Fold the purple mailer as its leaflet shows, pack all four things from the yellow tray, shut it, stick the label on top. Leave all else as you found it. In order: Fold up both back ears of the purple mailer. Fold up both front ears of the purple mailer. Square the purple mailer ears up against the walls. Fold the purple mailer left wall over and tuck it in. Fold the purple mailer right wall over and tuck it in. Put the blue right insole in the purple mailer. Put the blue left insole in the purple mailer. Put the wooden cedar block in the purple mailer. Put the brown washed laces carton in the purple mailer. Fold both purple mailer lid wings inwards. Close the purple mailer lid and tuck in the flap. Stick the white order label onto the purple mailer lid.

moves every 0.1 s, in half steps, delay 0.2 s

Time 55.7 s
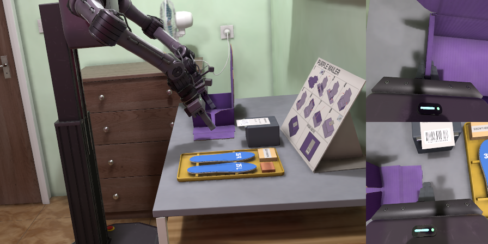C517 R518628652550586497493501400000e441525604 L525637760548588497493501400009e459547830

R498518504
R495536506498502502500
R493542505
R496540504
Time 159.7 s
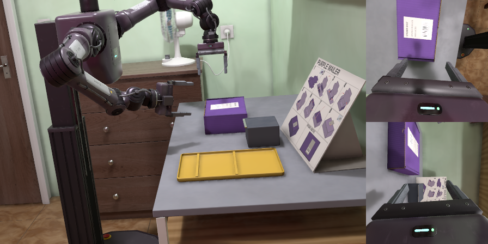C517 R500599659591518538516402507100e408547576 L525593734498598479400500508101e476514803

hold
hold
hold
hold
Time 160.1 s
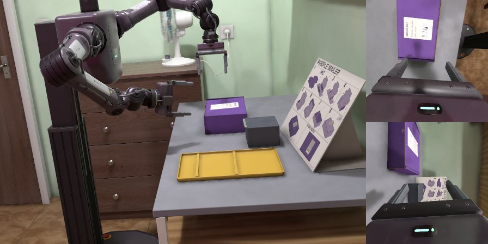C517 R500599659591518538516402507100e408547576 L525593733498598479400500508101e476514803

hold
hold
hold
hold
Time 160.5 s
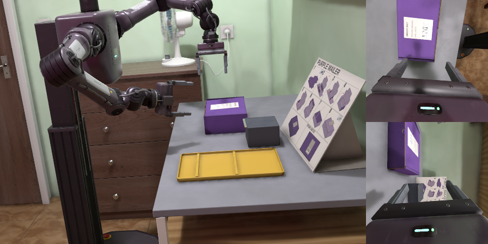C517 R500599659591518538516402507100e408547576 L525593733498598479400500508101e476514803

hold
hold
hold
hold
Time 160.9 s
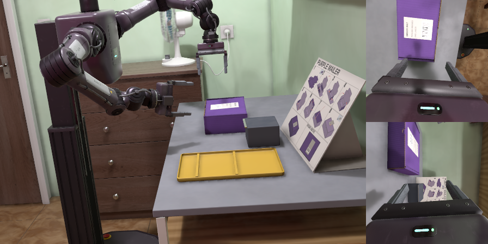C517 R500599659591518538516402507100e408547576 L525593733498598479400500508101e476514803

hold
hold
hold
hold
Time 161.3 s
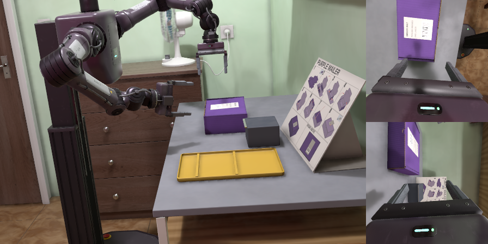C517 R500599659591518538516402507100e408547576 L525593733498598479400500508101e476514803

done
